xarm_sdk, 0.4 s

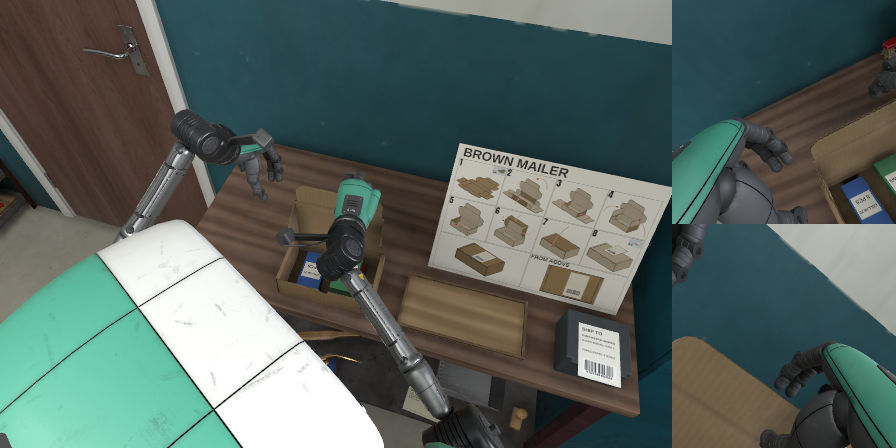R 582 54 1014, 61 7 -79, 78 10 61, 41, tips 15 18 124, 24 75 125, 7 74 125, -10 40 66, -22 39 60. L 532 213 1054, -7 -24 -97, -99 -5 8, 43, tips 15 -17 124, 23 -75 125, 6 -76 125, -10 -40 66, -21 -39 60. Base. Camera -12 -122 1737, 57 21 -79, 33 -94 -1
right.set_servo_cartesian([581.9, 54.1, 1013.7, 142.1, 0.3, 97.1])
right.set_gripper_position(367)
right.move_thumb(15.4, 17.8, 124.3)
right.move_index(23.6, 74.6, 125.4)
right.move_middle(6.5, 74.0, 125.2)
right.move_ring(-9.9, 40.4, 66.0)
right.move_little(-21.5, 38.7, 59.7)
left.set_servo_cartesian([532.0, 212.9, 1053.8, 175.0, -13.8, -85.7])
left.set_gripper_position(381)
left.move_thumb(14.7, -17.5, 124.4)
left.move_index(23.5, -75.3, 125.0)
left.move_middle(6.2, -75.8, 125.3)
left.move_ring(-9.5, -39.9, 66.1)
left.move_little(-21.3, -39.1, 59.6)
base.move(0.0, 0.0, 0.0)

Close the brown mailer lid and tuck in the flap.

right.set_servo_cartesian([582.8, 53.2, 1005.1, 142.2, 0.2, 97.1])
right.set_gripper_position(245)
right.move_thumb(15.0, 24.2, 124.3)
right.move_index(23.6, 66.3, 125.4)
right.move_middle(6.5, 65.7, 125.2)
right.move_ring(-9.9, 40.4, 66.1)
right.move_little(-21.3, 38.8, 59.7)
left.set_servo_cartesian([532.0, 212.7, 1054.1, 175.0, -13.8, -85.7])
left.set_gripper_position(377)
left.move_thumb(14.8, -17.6, 124.4)
left.move_index(23.4, -74.6, 125.0)
left.move_middle(6.5, -75.1, 125.2)
left.move_ring(-9.6, -40.0, 66.2)
left.move_little(-21.0, -39.2, 59.0)
